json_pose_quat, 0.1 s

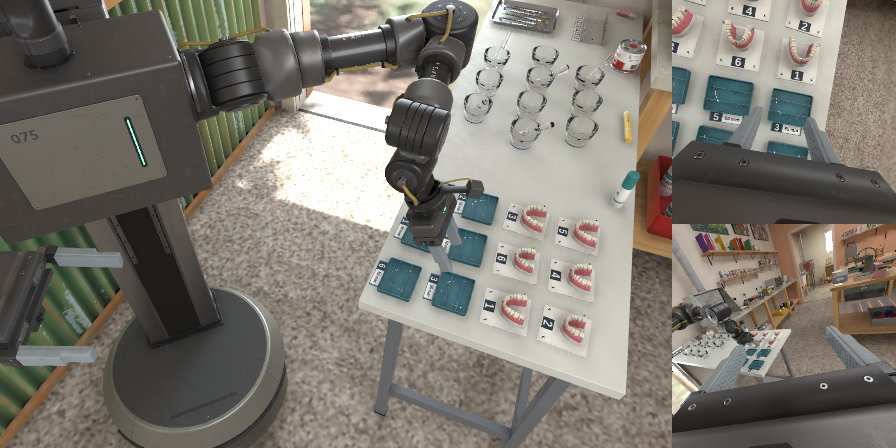R 445 -1 361, 36 93 -7, 93 -37 -5, 110. L 376 552 99, 34 32 -88, 70 -72 0, 58. Camera 837 130 863, -60 25 -76, 38 92 0
{"right": {"position": [0.445, -0.001, 0.361], "rotation": [0.399, -0.615, -0.397, -0.553], "gripper": 0.110}, "left": {"position": [0.376, 0.552, 0.099], "rotation": [0.089, -0.899, -0.365, -0.224], "gripper": 0.058}}

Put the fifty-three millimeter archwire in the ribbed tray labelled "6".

{"done": true}
